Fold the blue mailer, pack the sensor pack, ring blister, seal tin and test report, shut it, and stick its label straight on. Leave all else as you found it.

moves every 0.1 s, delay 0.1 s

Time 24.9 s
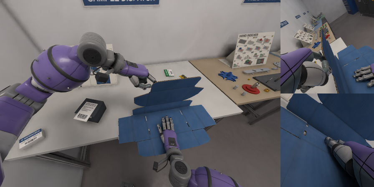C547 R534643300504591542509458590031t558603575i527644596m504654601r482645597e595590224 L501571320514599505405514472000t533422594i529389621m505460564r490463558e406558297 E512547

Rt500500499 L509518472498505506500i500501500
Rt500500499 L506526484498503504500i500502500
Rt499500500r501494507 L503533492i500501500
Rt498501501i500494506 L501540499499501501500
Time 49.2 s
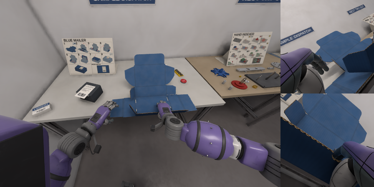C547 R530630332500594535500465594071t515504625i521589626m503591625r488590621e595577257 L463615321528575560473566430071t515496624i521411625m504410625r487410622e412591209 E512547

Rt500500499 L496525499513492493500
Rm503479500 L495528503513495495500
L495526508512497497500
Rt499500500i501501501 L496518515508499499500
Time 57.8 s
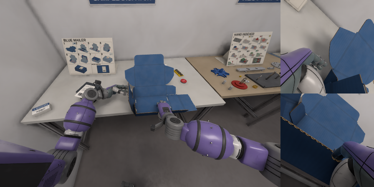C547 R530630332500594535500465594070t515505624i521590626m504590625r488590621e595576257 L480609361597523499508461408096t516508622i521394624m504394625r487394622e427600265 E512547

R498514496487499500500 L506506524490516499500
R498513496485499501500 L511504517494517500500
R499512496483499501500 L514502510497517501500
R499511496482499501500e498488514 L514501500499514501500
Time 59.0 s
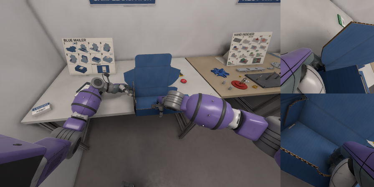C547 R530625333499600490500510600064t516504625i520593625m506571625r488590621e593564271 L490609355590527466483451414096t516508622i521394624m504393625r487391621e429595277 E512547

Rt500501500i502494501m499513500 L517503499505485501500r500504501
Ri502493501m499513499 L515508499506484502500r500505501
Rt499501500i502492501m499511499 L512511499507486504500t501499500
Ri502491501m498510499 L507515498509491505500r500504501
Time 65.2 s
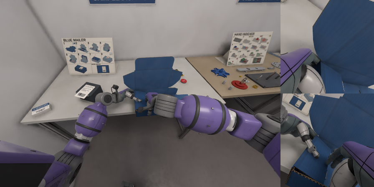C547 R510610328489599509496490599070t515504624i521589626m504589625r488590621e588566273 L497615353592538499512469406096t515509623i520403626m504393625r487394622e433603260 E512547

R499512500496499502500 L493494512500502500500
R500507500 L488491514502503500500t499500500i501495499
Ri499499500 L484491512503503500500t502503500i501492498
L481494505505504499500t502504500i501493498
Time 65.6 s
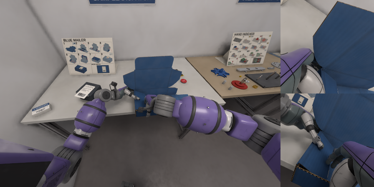C547 R509615328486599504496495600071t515504624i521590626m504589625r488590621e588567273 L495613357592538497510469405095t513508623i520402626m504393625r487394622e431602264 E512547

R500502500499500500500i499498500 L480497498507504498500t502503500i500496499
Ri500498500 L483506493508504498500
L491513493507503499500
L497519494506502500500
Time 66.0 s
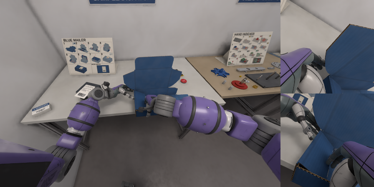C547 R509615328486599504496496600070t515504624i520590625m504589625r488590621e588567273 L487612357593537495504478402096t515512623i521394624m504393625r487394622e426600263 E512547

L502522494505502500500
R499503499499500501500 L507518496503502500500
R497505499498500503500i501498500 L510509499
R494511500496500505500 L508504500501500500500
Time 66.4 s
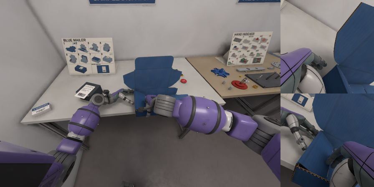C547 R509615328485599503496496600070t515504624i521590625m504589625r488590621e588567273 L488619355593537495500485401096t515512623i521394624m504393625r487394622e427602260 E512547

R491517500495500507500
R489519499496500508500i501498500
R489518499498500507500
R488514500 Lt500498501
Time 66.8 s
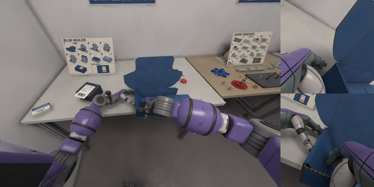C547 R506621328476597498496501600070t515504624i521589625m504589625r488590621e587570271 L489620355593537495500486401096t515514622i521394624m504393625r488394622e428602260 E512547

R488509500500500502500
R487504500i501500500 Lt501497501
R485503499i502502501 L502501500t501497501
R483502499i503502501e489501508
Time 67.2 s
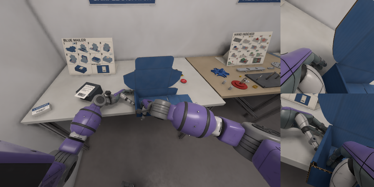C547 R502624328473596499498501600069t515504624i519587625m504589625r488590621e584574271 L489620355593537495500486401096t514514622i521394624m504393625r487394622e428602260 E512547

R481502498i504503501 Lt503496501
R480503498i505504500 Lt504495502
R480503498i507505500
R486506499i507506500 Lt505494502
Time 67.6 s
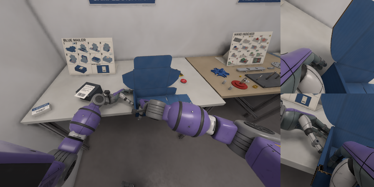C547 R497624328473596499499500600068t515504624i516586625m504589625r488590621e580574273 L488619355593537494499486401096t512515622i521394624m504393625r487394622e427602261 E512547

R493508500499497499500i507505501 Lt505494502
R497511499499497499500i507505501 Lt505494502
R498514499499497498500m500501500 Lt506494502
R498515499i508505500 Lt507493502
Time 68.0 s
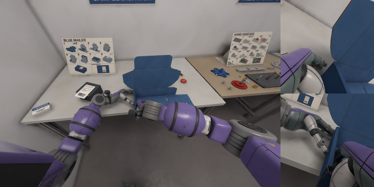C547 R495625329475597500498499600069t515504624i518588626m505588625r488588621e578575274 L488620355593537494499486401096t513513622i521394624m504393625r487394622e428602261 E512547

Ri508505500m499502501r498502501
Ri509505500m498503502r498503502 Lt507493502
Rr497504502 Lt507494502
Ri510505499m497504502 Lt507495501
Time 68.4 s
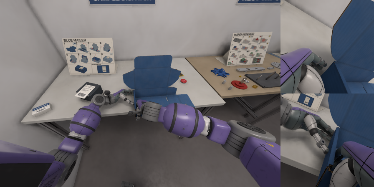C547 R495626329476597502498497600069t515504624i519588626m506587624r489588621e577576274 L488620355593537493498486401096t514512623i521394624m504393625r487394622e428602261 E512547

Rr496505502 Lt507496501
hold
Ri511505500m496505502r495506501 Lt507496501
Rr495506501
Ri512505500m496505502r494507501 Lt508497501
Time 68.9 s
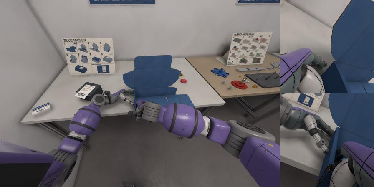C547 R495626329477597503498497600070t515504624i519589625m505588625r489588621e577576274 L488620355593537493498486401096t514512623i521394624m504393625r487394622e428602261 E512547

Rm496505502
Rr494507501
Ri513504500m495506502
Rr494507501
Ri514504499r494507501 Lt509496501
Rr494507501
hold
R497514499494498502500m496506502
Ri514504500
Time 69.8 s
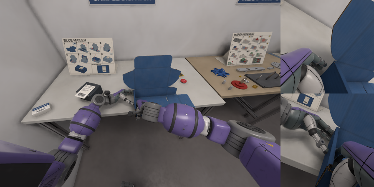C547 R496626329477597503498496600070t515504624i520589625m504589625r488590622e577576274 L488620355593537493498486401096t514512622i521394624m504393625r487394622e428602261 E512547

Rr494506501
Lt510497500
Rm496506502 Lt509497500
hold
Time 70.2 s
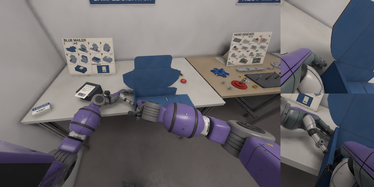C547 R496626329478597503499497600070t515504624i521589626m504590625r487591622e577576274 L488620355593537493498486401096t514512622i521394624m504393625r487394622e428602261 E512547

Ri513505499 Lt507497501
Lt504497501
Rr495504500 Lt502496501
Lt502496501
Lt506496501
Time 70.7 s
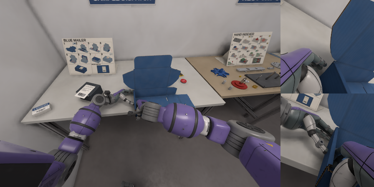C547 R496626329478597503499497600070t515504624i521589626m504590625r487591622e577576274 L488620355593537494499486401096t512512622i521394624m504393625r487394622e428602261 E512547

Rm496505503 Lt502496501
Rr496503501 Lt506497501
R496514498r497502501 Lt502496501
Lt503496501
Lt505497501
Ri513506499r498501501 Lt507497501
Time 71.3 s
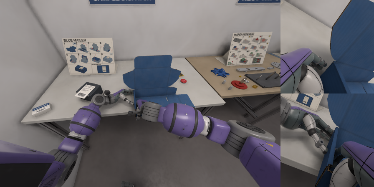C547 R496626329478597503499497600070t515504624i521589626m504589625r486592622e577576274 L488619355593537493498486401096t512512622i521394624m504393625r487394622e428602261 E512547

hold
Lt506496501
Rm496506502
Ri512506499r499500500
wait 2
Ri512506499r499499500
Lt506496501
Rr500498501
hold
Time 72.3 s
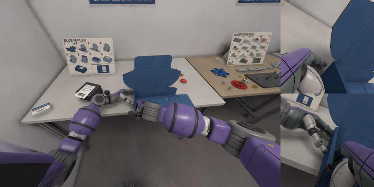C547 R496626329477597503499497600070t515504624i522589625m504589625r487592621e577576274 L488620355593537493498486401096t513512622i521394624m504393625r487394622e427602261 E512547

Ri511507499
Rr500497501
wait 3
Rm495506503r501496501
Ri510507499
hold
Ri510508499r501496501
Rr501495500
hold
hold
Ri509508499
Rm495507502 L505501502
L501495503497497500500
Rr500498501 L496486505495495500500
Ri509508499r500498501 L491480507494494500500
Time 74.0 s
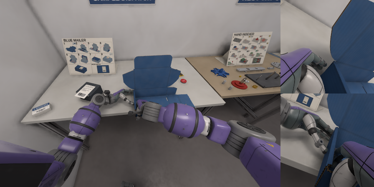C547 R496626329477597503499497600070t515504624i522589625m504590625r488589621e577576274 L488619355593537493498485401096t512511622i521394624m504393625r487394622e427602261 E512547

L491480506493495500500
L497483508493496502500
Ri507504500m495503503r499497500 L504489509494497505500t500500501
Ri506502500 L509494510496497506500t497503501
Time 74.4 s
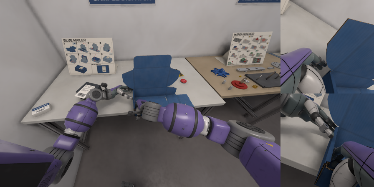C547 R495626329476597503498497600074t515504624i523594625m504593625r489591622e577576274 L485611357593538495504476403096t518509623i521394624m504393625r487394622e424600264 E512547

Ri506501500m495501503r498496500 L510499510497498506500t497503500
Ri505500500m495500502 L508505507498499504500
Ri505499500 L503512504t499501500
Rm495499502r499498500 L501515501
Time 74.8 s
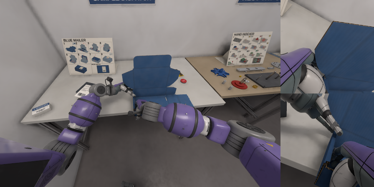C547 R495625329476597503497496600074t515504624i523593625m504593625r488589622e577576274 L489610360589544496509472404096t516512623i521394624m504393625r487394622e426599268 E512547

Ri504498500r499499500 L500516501
R501514497m496498502 L499515501
R502514497i504497500 L499516501500500501500t495498500
R504514497m496498502r499500501 L500516500t491496501
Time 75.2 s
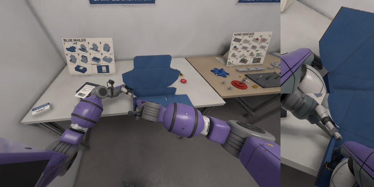C547 R495626329476597503497496600074t515504624i522593625m504592625r487588621e577576274 L489615360590544496509472404096t522515622i521394624m504393625r487394622e427599268 E512547

R505514497i503496500m496497502 L501516500t488494502
Rr499501501 Lt483492503
Ri502495501m496496502 L502511499t480489504
Ri502495501m496495502 Lt477487504
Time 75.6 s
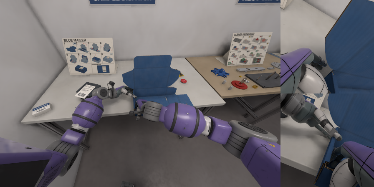C547 R495625329475597502496496600073t515504624i523592625m504592626r488588622e578575274 L489618361590544495509471405096t532520620i521394624m504393625r487394622e428599268 E512547

R505515498i502495501r499502500 Lt475485504
Ri501494500m496494501 Lt472484504
Lt470483503
R504513498m496494501r499503500 Lt468482503
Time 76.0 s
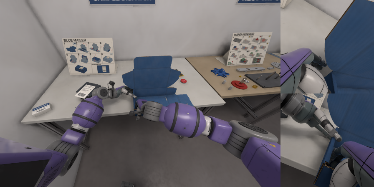C547 R495625329475597503495496600072t515504624i522590625m504592626r488588622e578575274 L489617361590544495509470405096t529518621i521394624m504393625r487394622e428599268 E512547

R505505500493501498500m496493501 L499508501t469481503
R505496503493501497500i500497500e498489509 L498507502t473481503
R508490506494502496500m497492501r500501500 L498506502503501502500t471479503
R511487506495502495500i498502500m499495500r501499500 L497505502t472478503
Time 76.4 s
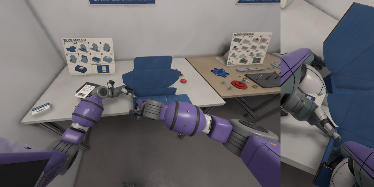C547 R496625329477597499496500600068t515504624i523586625m501589626r487591622e578574275 L489616361590544495509469405096t524518621i521394624m504393625r487394622e428599269 E512547

R522488506494501492500i499503500m501502499 L497505502t473477502
R535492505493501489500i499503500m502504499 L496505502503501501500t474477502
R542496506493501488500 L497506502t475476501
R542500506493501489500m502502499e515482501 L498506501t477481500
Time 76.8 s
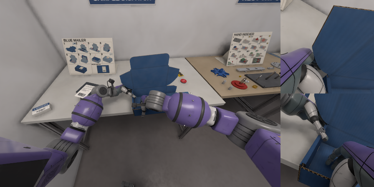C547 R505620331488599492498508600069t515504624i521588625m502587626r487590622e581568278 L489615362590544494509470405096t515511623i521394624m504393625r487394622e427599269 E512547

R530505504495500492500 L499506500t481482500
R517509503497500495500m501501500 Lt482484499
R507517501 L497507501502501501500t483485499
R502523501m500502501 L496505502t484487499
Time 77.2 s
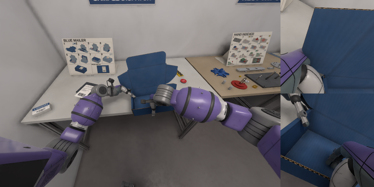C547 R518621332499599486500514599069t515504624i521589625m504588625r488590622e585563278 L489614361589544494509470405096t511508624i521394624m504393625r487394622e427599270 E512547

R500522500m499503501 L495498502t483489499
R499515501 L495490501t484492498
R500515498i500503500m500504501 L494486501502502501500t487495498
L490485501503503502500t492499498
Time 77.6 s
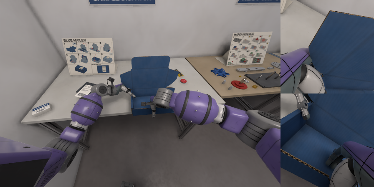C547 R519625333499599488500512599068t515504624i521587625m504587625r488590622e585565276 L489612361589545495509471405091t504500625i521394624m504393625r487394622e427598270 E512547

Ri500505501m500506501 L480488500505507504500t498504499
L470491498506510507500t501506499
R500514497495500499500i500506501m500507502 L466493498506511508500t507508500
Rm500507501 L470495498506511508500t513509500
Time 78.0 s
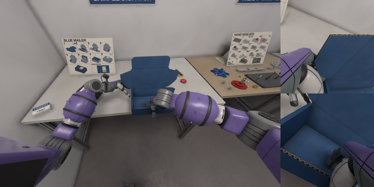C547 R519625333499599489500511599068t515504624i521586625m504587625r488590622e585566276 L482607361585551491503477403093t499502623i521394624m504393625r487394622e420595271 E512547

R501514497i501507500 L480496500504507505500t513508500
Ri501508500m500507501
Rm500507501
Ri501508499
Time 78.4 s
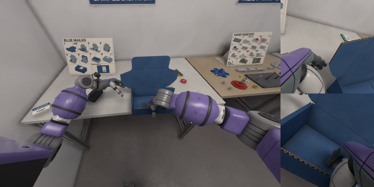C547 R519625333499599489500511599068t515504624i520587626m504588625r488590622e585566276 L473605360580558486495483402096t514512623i521394624m504393625r487394622e414591272 E512547

Ri502508499m500507501 Lt501500500
Ri502509499
L500502502
Rm499507501 L500503502
Ri501509499
Ri502510499m499508501
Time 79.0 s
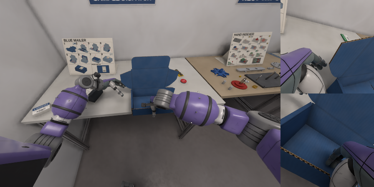C547 R519625333499599489500511599069t515504624i521588625m504589625r488590622e585566276 L473605360580558486495483402096t515512623i521394624m504393625r487394622e414591272 E512547

Rm499508502
hold
L499498501502502502500
Ri501510500 L495492498506506506500
L492487494509510510500
L491486493510511511500
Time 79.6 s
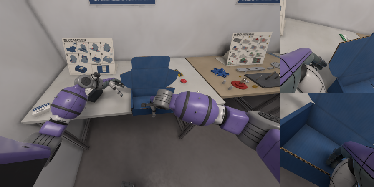C547 R519625333500599489500511599070t515504624i521589625m504589625r488590622e585566276 L472604359578561485492486401096t515512623i521394624m504393625r487394622e413590272 E512547

L492486493510511510500
L493488492509511509500
L496492490507509508500
Ri501510498 L500499488504506504500
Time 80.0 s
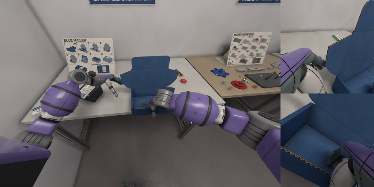C547 R519625333499599489500511599070t515504624i521589626m504589625r488590622e585566276 L468598355565574484478498403096t515512623i521394624m504393625r487394622e407586273 E512547

L504505485500504501500
L506507484
Ri501506499 L509506483499502500500
Rm499509502 L514504480499502500500i501501500e502508488
